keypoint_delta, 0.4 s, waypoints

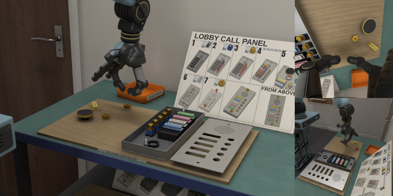R -66 448 1254, -8 99 8, -73 -11 68, 17, tips 0 -21 158, 30 125 157, 0 19 161, -30 122 160. Camera 557, 0 35 94, 100 -1 0

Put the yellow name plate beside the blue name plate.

R424513576500499505490501461t500500500i500500500m500500500r500504496
